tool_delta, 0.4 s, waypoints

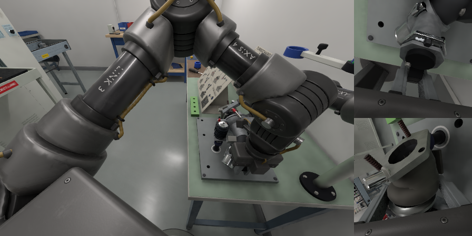R 244 389 439, -72 70 2, 70 72 -5, 82. L 205 401 195, 0 100 4, 100 0 -5, 18. Base. Camera 506, 0 67 74, 100 0 0

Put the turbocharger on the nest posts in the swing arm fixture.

R497498499502501499518 L497500499500501500540 B499500501
